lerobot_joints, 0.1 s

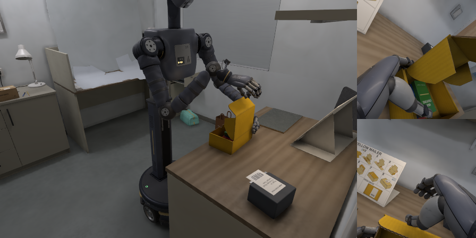R joints 26 2 -35 119 -2 -75 41, 547 33 1098, 38 40 -83, 90 3 43, 52, tips 15 13 124, 21 80 125, 4 81 125, -13 81 122, -28 83 109. L joints 7 30 -27 87 116 -33 -5, 502 82 906, -5 -98 -17, -100 4 7, 96, tips 15 12 122, 21 -106 124, 4 -106 125, -12 -107 121, -28 -104 102. Torso joints 787. Base. Camera 1002 -909 1442, -64 63 -43, 70 71 -1
{"right_j1.pos": 25.6, "right_j2.pos": 2.4, "right_j3.pos": -34.9, "right_j4.pos": 119.0, "right_j5.pos": -2.1, "right_j6.pos": -75.0, "right_j7.pos": 41.5, "right_grip.pos": 54, "right_thumb_x.pos": 15.2, "right_thumb_y.pos": 13.2, "right_thumb_z.pos": 123.9, "right_index_x.pos": 21.0, "right_index_y.pos": 79.7, "right_index_z.pos": 125.2, "right_middle_x.pos": 3.8, "right_middle_y.pos": 80.7, "right_middle_z.pos": 125.2, "right_ring_x.pos": -12.6, "right_ring_y.pos": 81.0, "right_ring_z.pos": 121.7, "right_little_x.pos": -27.6, "right_little_y.pos": 83.2, "right_little_z.pos": 109.0, "left_j1.pos": 6.6, "left_j2.pos": 30.0, "left_j3.pos": -26.9, "left_j4.pos": 87.0, "left_j5.pos": 116.1, "left_j6.pos": -33.0, "left_j7.pos": -4.9, "left_grip.pos": 100, "left_thumb_x.pos": 15.1, "left_thumb_y.pos": 12.3, "left_thumb_z.pos": 122.5, "left_index_x.pos": 21.4, "left_index_y.pos": -105.8, "left_index_z.pos": 123.8, "left_middle_x.pos": 3.8, "left_middle_y.pos": -106.2, "left_middle_z.pos": 125.2, "left_ring_x.pos": -12.3, "left_ring_y.pos": -107.2, "left_ring_z.pos": 121.5, "left_little_x.pos": -27.9, "left_little_y.pos": -103.9, "left_little_z.pos": 102.5, "t1.pos": 787.2, "forward.pos": 0.0, "left.pos": 0.0, "turn_left.pos": 0.0}

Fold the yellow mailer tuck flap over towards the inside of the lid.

{"right_j1.pos": 30.2, "right_j2.pos": 3.8, "right_j3.pos": -37.1, "right_j4.pos": 114.7, "right_j5.pos": 1.9, "right_j6.pos": -78.7, "right_j7.pos": 46.2, "right_grip.pos": 54, "right_thumb_x.pos": 15.3, "right_thumb_y.pos": 12.9, "right_thumb_z.pos": 123.9, "right_index_x.pos": 21.0, "right_index_y.pos": 79.8, "right_index_z.pos": 125.2, "right_middle_x.pos": 4.6, "right_middle_y.pos": 80.4, "right_middle_z.pos": 125.2, "right_ring_x.pos": -12.4, "right_ring_y.pos": 80.5, "right_ring_z.pos": 121.6, "right_little_x.pos": -27.7, "right_little_y.pos": 83.2, "right_little_z.pos": 109.0, "left_j1.pos": 6.6, "left_j2.pos": 30.2, "left_j3.pos": -27.0, "left_j4.pos": 87.4, "left_j5.pos": 116.0, "left_j6.pos": -32.9, "left_j7.pos": -4.6, "left_grip.pos": 99, "left_thumb_x.pos": 15.2, "left_thumb_y.pos": 12.3, "left_thumb_z.pos": 122.5, "left_index_x.pos": 21.5, "left_index_y.pos": -106.1, "left_index_z.pos": 124.1, "left_middle_x.pos": 3.6, "left_middle_y.pos": -106.1, "left_middle_z.pos": 124.8, "left_ring_x.pos": -12.4, "left_ring_y.pos": -107.2, "left_ring_z.pos": 121.5, "left_little_x.pos": -28.0, "left_little_y.pos": -104.5, "left_little_z.pos": 102.3, "t1.pos": 786.0, "forward.pos": 0.2, "left.pos": 0.0, "turn_left.pos": 0.0}
